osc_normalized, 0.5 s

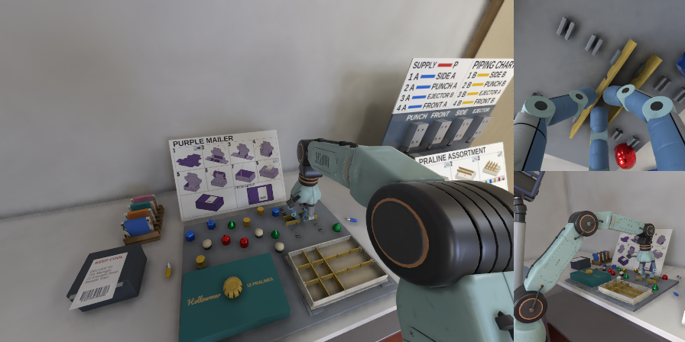R 564 52 897, 0 0 -100, 96 29 0, 11, tips 0 -12 147, 11 6 147, -13 7 147. Base. Camera 88 210 1367, 86 0 -51, 0 -100 0

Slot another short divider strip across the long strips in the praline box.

[-0.001, 0.000, -0.002, 0.000, 0.000, 0.000, 0.97, 0.000, -0.002, -0.005, -0.003, -0.001, -0.004, 0.041, -0.023, -0.002, 0.000, 0.000, 0.000]
